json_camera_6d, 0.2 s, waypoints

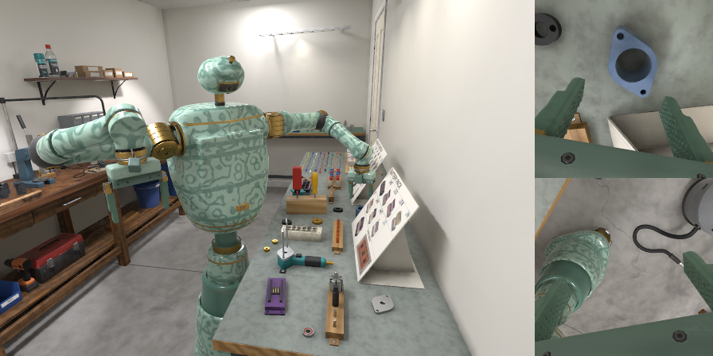R -307 78 766, 4 95 30, -78 22 -59, 110. L 418 87 1408, 4 96 28, 84 12 -53, 74. Base. Camera 613, -4 -95 -29
{"right": {"position": [-0.307, 0.078, 0.766], "rotation": [0.628, 0.205, -0.750, -0.777, 0.219, -0.590], "gripper": 0.110}, "left": {"position": [0.418, 0.087, 1.408], "rotation": [0.539, -0.259, 0.802, 0.842, 0.122, -0.526], "gripper": 0.074}, "base": [0.000, 0.000, 0.000]}

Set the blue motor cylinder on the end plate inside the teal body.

{"right": {"position": [-0.307, 0.078, 0.766], "rotation": [0.628, 0.205, -0.751, -0.778, 0.215, -0.591], "gripper": 0.110}, "left": {"position": [0.435, 0.107, 1.421], "rotation": [0.524, -0.268, 0.809, 0.851, 0.113, -0.513], "gripper": 0.074}, "base": [0.000, 0.000, -0.001]}
